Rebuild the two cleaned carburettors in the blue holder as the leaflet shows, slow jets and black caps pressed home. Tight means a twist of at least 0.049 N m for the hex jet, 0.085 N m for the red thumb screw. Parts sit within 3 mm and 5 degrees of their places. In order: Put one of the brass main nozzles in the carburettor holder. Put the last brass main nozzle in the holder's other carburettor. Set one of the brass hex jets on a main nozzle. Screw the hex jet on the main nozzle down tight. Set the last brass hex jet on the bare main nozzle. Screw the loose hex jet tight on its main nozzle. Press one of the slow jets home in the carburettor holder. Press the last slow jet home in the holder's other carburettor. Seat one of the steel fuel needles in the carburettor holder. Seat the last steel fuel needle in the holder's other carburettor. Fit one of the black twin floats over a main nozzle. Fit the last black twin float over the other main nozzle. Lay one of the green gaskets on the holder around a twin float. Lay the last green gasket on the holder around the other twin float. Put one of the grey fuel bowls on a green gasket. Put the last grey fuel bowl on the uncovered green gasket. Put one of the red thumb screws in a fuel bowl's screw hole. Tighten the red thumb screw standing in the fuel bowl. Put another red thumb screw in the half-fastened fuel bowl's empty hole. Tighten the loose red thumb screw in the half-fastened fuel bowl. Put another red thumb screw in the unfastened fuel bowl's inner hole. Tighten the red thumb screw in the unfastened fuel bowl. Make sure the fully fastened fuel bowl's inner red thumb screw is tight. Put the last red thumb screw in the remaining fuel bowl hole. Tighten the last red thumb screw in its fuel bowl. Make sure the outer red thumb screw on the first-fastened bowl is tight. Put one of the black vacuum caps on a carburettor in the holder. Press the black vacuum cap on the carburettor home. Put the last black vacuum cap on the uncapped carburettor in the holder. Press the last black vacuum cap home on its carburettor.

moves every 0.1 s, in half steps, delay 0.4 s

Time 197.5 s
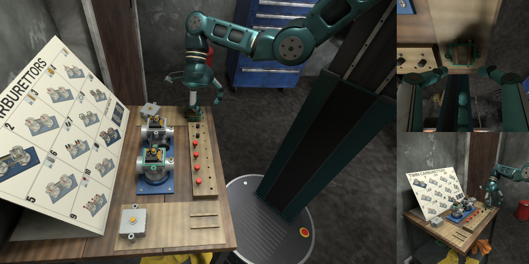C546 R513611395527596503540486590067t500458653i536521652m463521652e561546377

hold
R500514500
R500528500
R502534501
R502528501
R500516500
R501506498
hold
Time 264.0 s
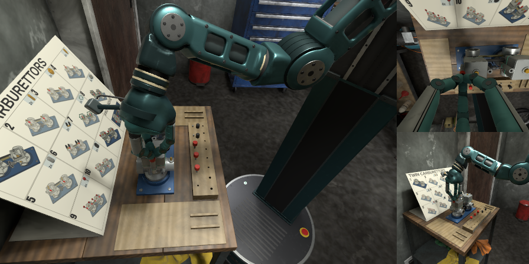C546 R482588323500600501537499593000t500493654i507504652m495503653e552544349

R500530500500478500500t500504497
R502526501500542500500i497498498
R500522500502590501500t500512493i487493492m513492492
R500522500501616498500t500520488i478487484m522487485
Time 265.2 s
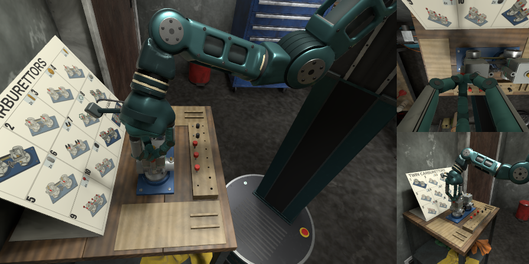C546 R481590322500600500553500585000t500493653i507504652m495503651e554545349

Rt500509495i491495495m509495495
R498522499t500510495i490494494m511494495
R498520499t500511494i489494493m512493494
R500504500t500512494i488493493m513493493
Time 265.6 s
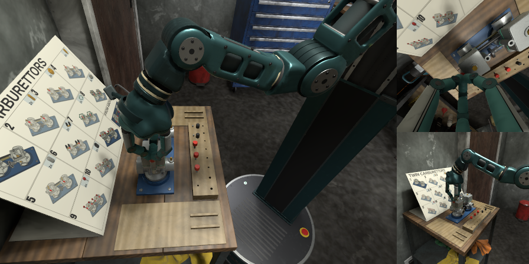C546 R481589322499600500589501546000t500493653i508504652m495503652e559547347

R500490500501494498500t500513493i487492492m514492492
R498488499501456498500i486492491m515491491
R498490499500412500500t500512494i488493493m513492493
R501496503499386502500t500513493i487493492m514492491
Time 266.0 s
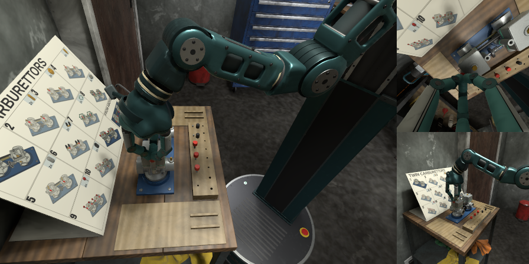C546 R481589322499600500589501546000t500493653i507504652m495503652e559547347

R501496503499380502500t500514492i486492491m515491490
R498498499499380502500t500515492i485491490m516491489
R496500499498380499500i484491490m517490489
R496502499498382499500t500516491i483490489m518490488
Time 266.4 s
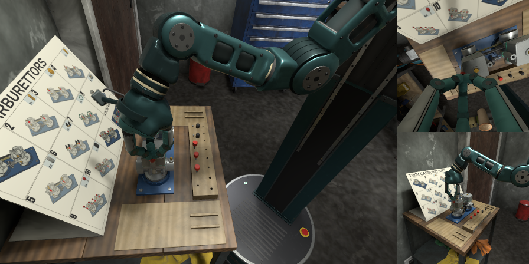C546 R482588322500600501556499583000t500493653i507504652m495503653e554545349

R498502499500388500500t500517490i482490488m519489487
R501516498500426500500t500511494i490494493m511493493
R500528500500478500500t500505497i497498498m504498497
R502526501500542500500t500504497
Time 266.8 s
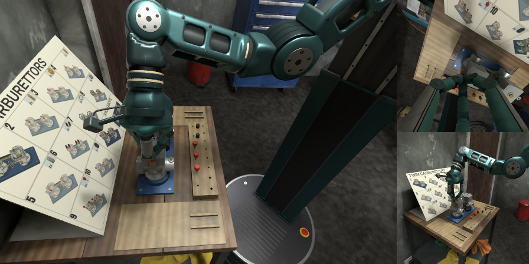C546 R481588322500600500486500599000t500493653i507504652m495503653e546539349

R500524500500590500500t500508496i493496496m508495496
R500522500501616498500t500509496i491495495m509495496
R500522500501622498500t500510495i490494494m510494495
R500522500501624498500t500511494i489494493m512493494
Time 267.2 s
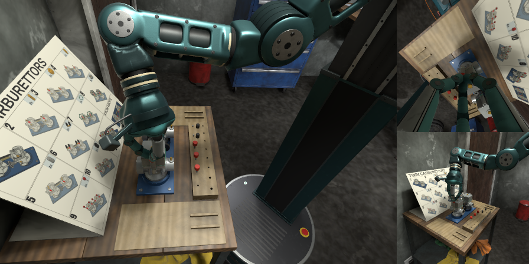C546 R481590322499600500455500589000t500493653i508504652m495503651e539533348

R500522500500624500500t500512494i488493493m513493494
R502522501500622500500t500514494i486492492m514492493
R500518500500614500500t500510496i491495495m510494496
R500504500500576500500t500509496i493496496m508495497
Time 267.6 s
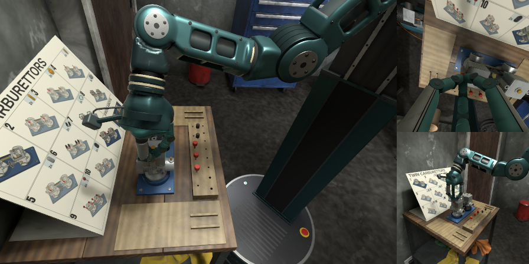C546 R481590322500600501534500594000t500493653i507504652m495503651e551543349

R500490500500526500500
R500488500500462500500t500510495i491495495m509495495
R500490500499412502500t500511494i490494494m511494493
R501496503499386502500i489494494m512493493
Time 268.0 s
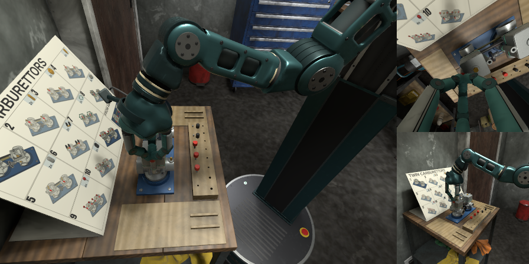C546 R481589322500600500588500548000t500493654i507504653m495503652e558547347

R499498502499382502500t500512494i488493493m513492492
R498500499500380500500t500513493i487493492m514492491
R496500499498380499500t500514492i486492491m515491490
R496500499498380499500t500515492i485492490m516491489
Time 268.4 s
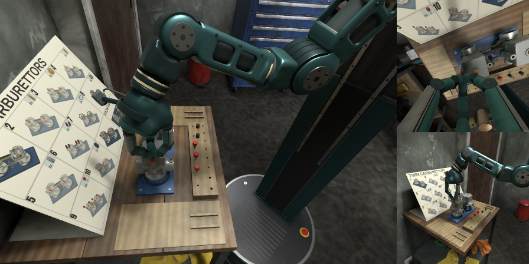C546 R481588322500600501564499577000t500493654i507504652m494503653e557546348

R498502499498390499500t500509496i493496496m509495495
R501516498500428500500t500505497i497498498m505497497
R500528500500478500500
R502526501500542500500m505497497
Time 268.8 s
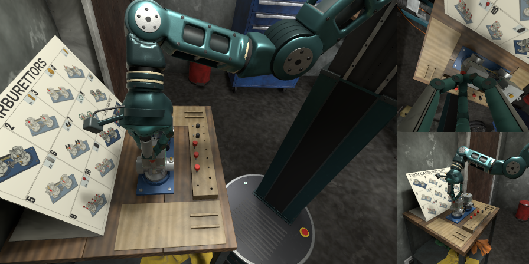C546 R481588322500600500475500597000t500493653i507504652m495503653e542537349

R500524500500590500500t500513493i487492491m514492492
R500522500501616498500t500520489i479488485m521488486
R500522500501622498500t500518489i481489486m520489487
R501522498501624498500t500514493i486492491m515492492
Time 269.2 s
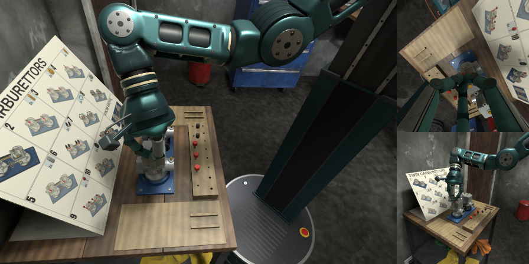C546 R481590322499600500455500589000t500492653i508504653m495503651e538533348

R501522498500624500500t500510496i491495495m510494496
R500522500500622500500t500510495i490494494m511494495
R500522500500614500500t500512495i489494494m512493494
R498522499500576500500t500513494i488493493m513493493
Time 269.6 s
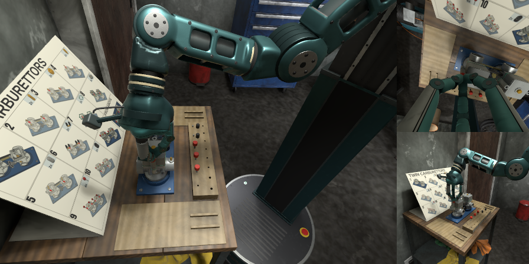C546 R481590322500600500534500594000t500493653i507504652m495503651e551543349

R498522499500534500500t500513493i486492492m514492492
Rt500514492i485492491m515491491
Rt500515492i484491490m516491490
R498522499t500513493i487493492m513492492
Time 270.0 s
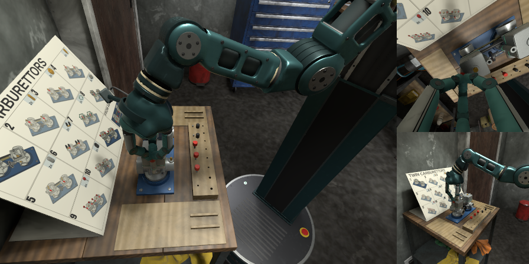C546 R481590322499600500587501549000t500493653i507504652m495503652e559547347

R498520499t500510495i490494494m511494495
R498508499t500505496i494497496m506497497
R498494499501494498500t500496498i502501498m497502499
R500492500501456498500t500490499i507504500m490506500
R500494500500412500500t500491500i508504501
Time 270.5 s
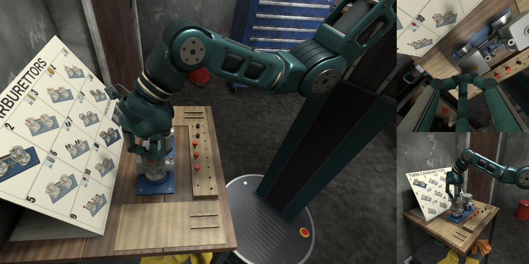C546 R481590322499600500589501546000t500493653i507504652m495503652e559547347

R501498503499386502500m493504501
R499500502499382502500
R497504501497380501500
R496506499498380499500
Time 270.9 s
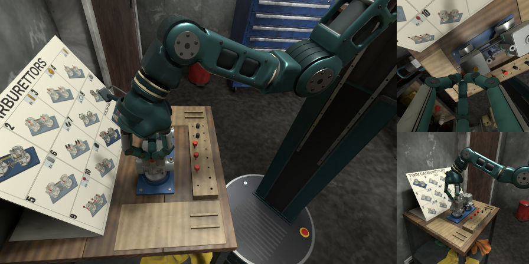C546 R481589322501600501578499562009t500486652i511506652m490506651e558547347

R496506499500380500500
R498504499500388500500
R501510498498428499500
R501514498498470499500
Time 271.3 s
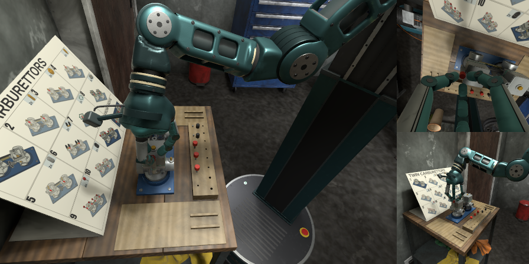C546 R482590323500600500496500600018t500482653i515509653m485509652e546539349

R502514501
hold
hold
hold
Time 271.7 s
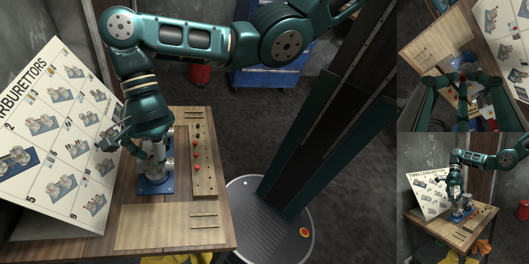C546 R481592322500600499445501584018t500482653i515509653m485509652e537532347

Rt500506500i495497500m503498501
hold
Rt500506499i495497499m504498500
Rt500501499i498499499m505497500
Rm505497500
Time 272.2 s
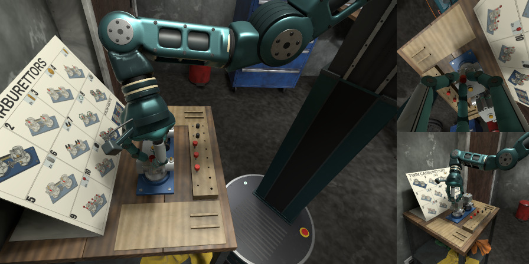C546 R481592322500600500446500584017t500484653i515508653m486508652e537532347

Rt500511495i487492493m511494494
Rt500520489i475486483m521488484
Rt500526484i467481473m529483475
R498502499500526500500t500520489i474485481m523487483
R498500499502570501500t500518490i477486484m520488485
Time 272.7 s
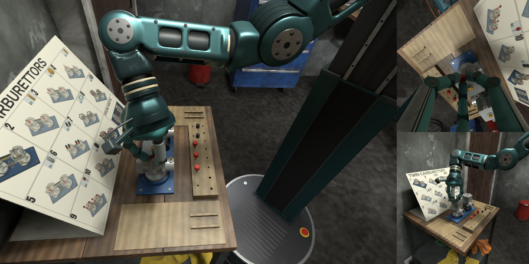C546 R482592322500600500445500584010t500487652i513507653m490506653e537532347

R499500502502606501500t500519490i476486483m522487484
R499502504500620500500t500520488i473484480m526485480
R499502502499622502500t500523486i470482477m528484478
R499502502499622502500t500524484i469482475m529483476
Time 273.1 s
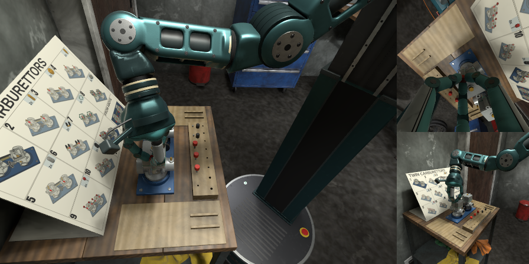C546 R481592322500600500463500593007t500489652i511506652m489506652e540535348

R501502503500622500500
R502502501500620500500i470483476
R502500501499596502500
R502500501499552502500
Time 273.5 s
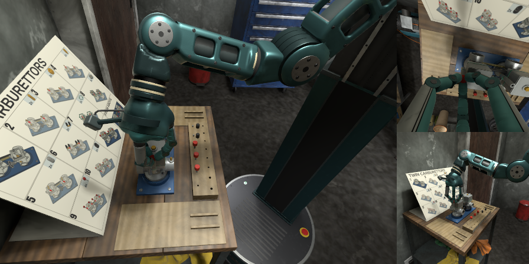C546 R481592322500600501544500590007t500489652i510506652m490506652e553544349

R504500501500518500500
Rt500522486
hold
Rt500512494i484491490m517490490
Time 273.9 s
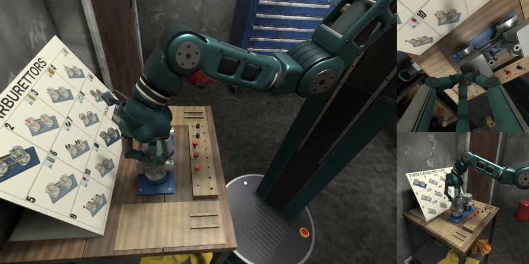C546 R481592322499600500589501546007t500490651i510506652m489507652e560547347

Rt500501500i499500500m501500500
Rt500499500i501500500m499500500
Rt500499500i501501500m499500500
Rt500499499i501501499m499501499
Rt500499499i502501500m498501500
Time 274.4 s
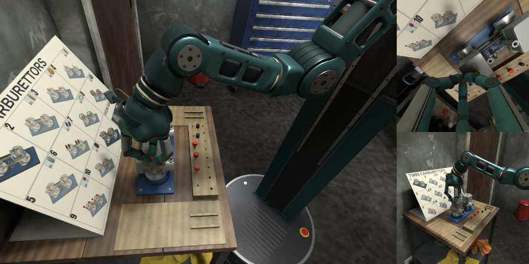C546 R481592322499600500589501545008t500490651i511506652m488507653e560547347

Rt500499499i502501500m498501500
Rt500499499i502501500
hold
Ri502501500
R500500500500474500500
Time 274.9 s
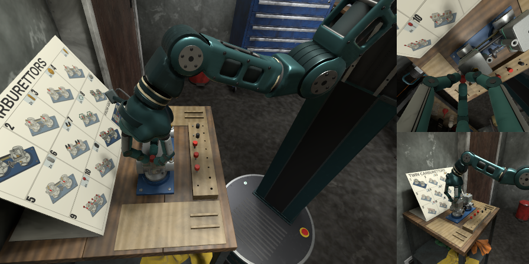C546 R481592322500600500589500545015t500485651i513508652m485509653e560548347

R500502500500430500500
R500500500500396500500
R497500501500382500500
R497500501500380500500t500501500
R497500501498380499500
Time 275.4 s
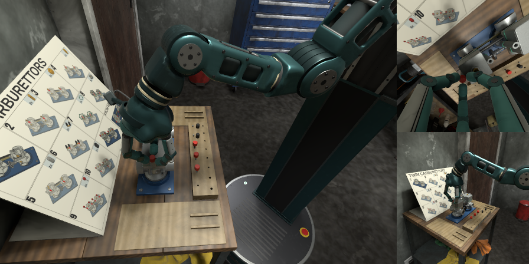C546 R482592322500600501578500563016t500484651i514508652m485509653e558547348

R497500503500382500500
R496502505500380500500i499499500
R497502501500406500500
R500500500498450499500
